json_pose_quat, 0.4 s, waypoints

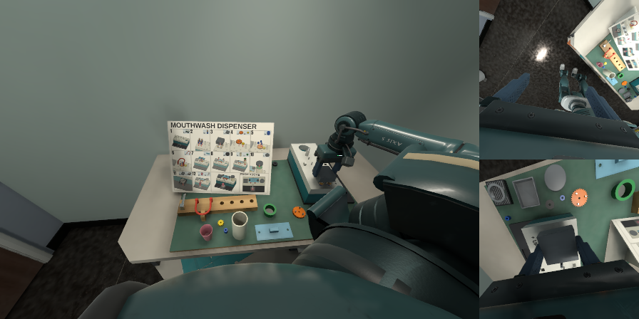R 253 -549 179, 0 0 -100, 52 86 0, 60. L 392 278 620, 0 0 -100, 0 -100 0, 110. Base. Head -35 42. Camera 97 -48 620, 61 -43 -67, -57 -82 0
{"right": {"position": [0.253, -0.549, 0.179], "rotation": [0.001, -0.268, -0.963, -0.002], "gripper": 0.060}, "left": {"position": [0.392, 0.278, 0.620], "rotation": [0.000, 1.000, 0.000, 0.001], "gripper": 0.110}, "base": [0.000, 0.000, 0.000], "head": [-0.611, 0.733]}

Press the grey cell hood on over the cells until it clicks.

{"right": {"position": [0.248, -0.567, 0.171], "rotation": [0.001, -0.289, -0.957, -0.002], "gripper": 0.050}, "head": [-0.610, 0.732]}
